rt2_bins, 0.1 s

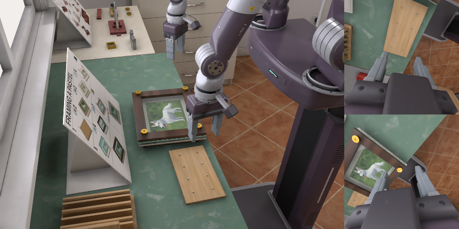R 360 -283 201, 1 0 -100, -68 -73 0, 60. L 385 172 192, 1 -1 -100, -99 -17 -1, 60. Base. Camera 620 822 792, -17 -77 -62, -98 21 1

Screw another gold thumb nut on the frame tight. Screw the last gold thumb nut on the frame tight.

0 128 128 128 128 128 128 92 125 131 129 128 127 134 93 128 128 128
